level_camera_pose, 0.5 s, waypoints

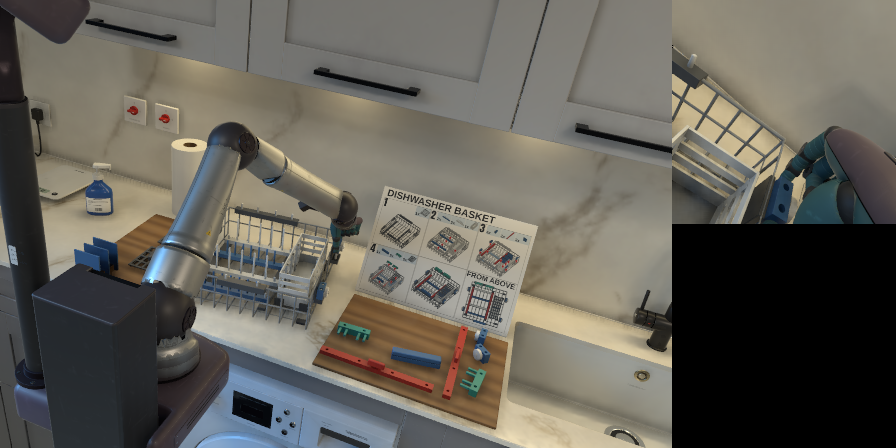R 111 795 1386, 3 99 17, 20 -17 96, 22, tips 14 21 124, 15 71 125, 6 45 63, -10 42 56, -22 42 51. Base. Camera 900, 6 47 88, 99 -13 0
R528699596503599517520483596022t500500500i500500500m500500500r500500500l500500500 B500500500

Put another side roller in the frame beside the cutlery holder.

R528701596503599517520483596007t502515497i502487497
